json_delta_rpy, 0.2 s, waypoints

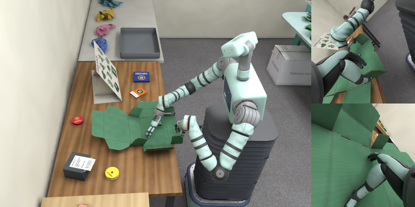R 504 22 -2, 2 2 -100, 58 82 2, 81, tips 13 -31 89, 18 110 90, 2 110 91. L 363 125 99, 0 0 -100, -37 93 0, 31, tips 13 -17 104, 18 -60 105, 3 -61 105. Base. Camera 562 1271 1292, -3 -76 -65, -100 0 4

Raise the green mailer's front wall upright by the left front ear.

{"right": {"position": {"x": 0.7, "y": -1.3, "z": -8.3}, "rotation": {"roll": -0.9, "pitch": 0.9, "yaw": -0.6}, "thumb": {"thumb_x": 0.2, "thumb_y": 1.1, "thumb_z": 1.4}, "index": {"index_x": 0.0, "index_y": 0.0, "index_z": -0.1}, "middle": {"middle_x": -3.1, "middle_y": -6.5, "middle_z": 4.2}}, "left": {"position": {"x": -1.0, "y": -1.4, "z": -16.8}, "rotation": {"roll": 0.0, "pitch": 0.1, "yaw": 0.0}, "grip": 0.27, "thumb": {"thumb_x": 0.0, "thumb_y": -4.4, "thumb_z": 0.0}, "index": {"index_x": 0.0, "index_y": 3.5, "index_z": 0.0}, "middle": {"middle_x": 1.0, "middle_y": 3.5, "middle_z": 0.0}}, "base": {"forward": 0.0, "left": 0.1, "turn_left": 0.0}}
